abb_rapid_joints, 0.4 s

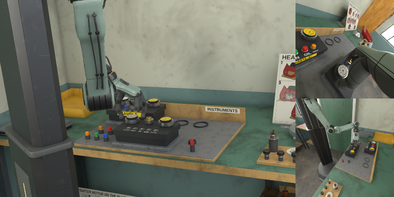R joints -67 18 85 -38 -109 94, 388 401 114, 0 0 -100, 79 -62 0, 45, tips 19 12 148, 20 100 150, 8 52 88, -13 49 79. Torso joints 815. Base. Camera -476 -1279 747, 47 83 -29, 85 -51 -9
MoveAbsJ [-66.7,17.8,85.1,-38.0,-109.0,93.9], vmax, fine, tool0;
g_MoveTo 44.8;
Set_thumb [19.1,12.0,148.4];
Set_index [19.7,99.8,150.0];
Set_middle [8.2,52.0,88.4];
Set_ring [-13.4,48.9,78.8];
Set_torso [815.3];
Set_base [0.0,0.0,0.0];

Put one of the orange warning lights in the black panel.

MoveAbsJ [-59.5,10.5,99.2,-38.1,-104.1,76.1], vmax, fine, tool0;
g_MoveTo 44.7;
Set_thumb [19.1,12.2,148.4];
Set_index [19.8,100.1,150.0];
Set_middle [8.2,52.0,88.9];
Set_ring [-13.5,49.1,79.0];
